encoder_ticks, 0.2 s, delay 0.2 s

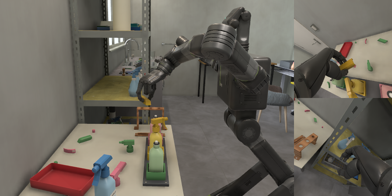R joints 108 87 -79 132 83 -83 45, 361 -331 305, 1 0 -100, 100 0 1, 31, tips 15 24 124, 24 69 126, 6 70 125, -10 40 66, -21 39 59. L joints 132 41 -120 121 69 -83 111, 473 206 279, 15 2 -99, -85 -51 -14, 19, tips 15 -29 124, 25 -62 126, 6 -63 125, -10 -42 56, -22 -42 51. Torso joints 297. Base. Camera 433 1243 564, 3 -96 -26, -100 -3 0
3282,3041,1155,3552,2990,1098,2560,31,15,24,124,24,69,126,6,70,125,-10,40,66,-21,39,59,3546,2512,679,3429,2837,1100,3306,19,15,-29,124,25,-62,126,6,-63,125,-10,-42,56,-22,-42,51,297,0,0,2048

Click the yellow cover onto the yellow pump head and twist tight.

3279,3055,1152,3546,2993,1108,2544,31,15,24,124,24,69,126,6,70,125,-10,40,66,-21,39,59,3545,2497,684,3425,2843,1094,3312,4,20,-58,113,21,-46,120,5,-51,120,-11,-43,56,-22,-41,51,297,0,30,2048
